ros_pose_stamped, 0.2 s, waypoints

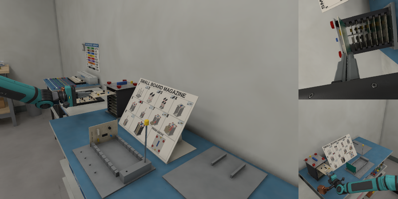R 752 55 164, 96 -29 0, 0 1 -100, 1. Base. Camera 268 -825 463, 72 61 -32, 66 -75 4
pose: {position: {x: 0.7525, y: 0.0548, z: 0.1643}, orientation: {x: -0.419, y: 0.569, z: -0.567, w: 0.423}}
gripper: {position: 0.0005}
base: {forward: 0.0000, left: 0.0000, turn_left: 0.000}

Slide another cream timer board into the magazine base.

pose: {position: {x: 0.7595, y: 0.0542, z: 0.1639}, orientation: {x: -0.419, y: 0.568, z: -0.567, w: 0.423}}
gripper: {position: 0.0000}
base: {forward: -0.0001, left: 0.0001, turn_left: 0.000}
